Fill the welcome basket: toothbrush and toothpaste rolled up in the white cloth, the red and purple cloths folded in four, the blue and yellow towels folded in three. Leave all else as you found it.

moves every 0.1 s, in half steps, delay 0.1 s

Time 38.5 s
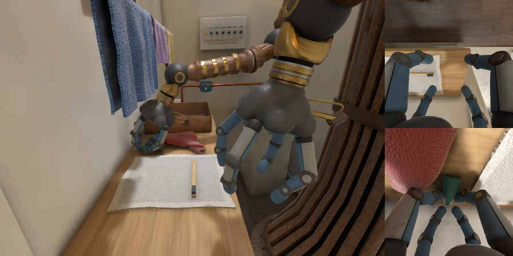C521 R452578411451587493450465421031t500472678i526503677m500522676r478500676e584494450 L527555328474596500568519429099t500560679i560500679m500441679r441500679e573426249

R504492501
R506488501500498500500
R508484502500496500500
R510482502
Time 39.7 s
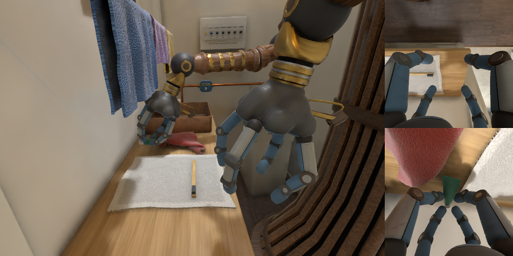C521 R460570408452587486461465415031t500472678i526503677m500522675r478500676e592497454 L527555328474596500568519429099t500560679i560500679m500441679r441500679e573426249

R531486478498476498500
R534488474500474500500
R536490473498472500500
R535490470498470500500
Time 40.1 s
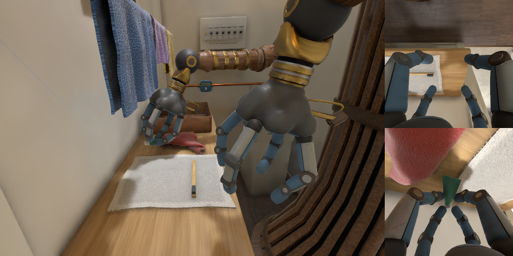C521 R468567401457587475481464409031t500472678i525503677m500522675r478500676e595498456 L527555328474596500568519429099t500560679i560500679m500441679r441500679e573426249

R535492470498470500500
R535492468498470500500
R533492468500470502500
R531494469500472502500
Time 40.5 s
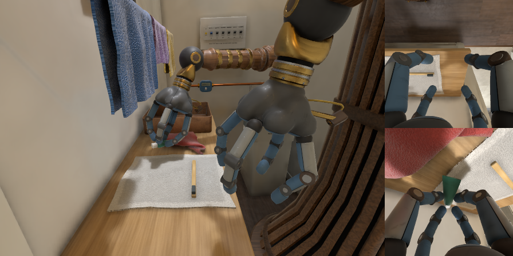C521 R474566394463587467500464407031t500472678i525503677m500522675r478500676e598499457 L527555328474596500568519429099t500560679i560500679m500441679r441500679e573426249

R528494471500474502500
R526496473500474500500
R524500472502474500500
R520502471502474500500
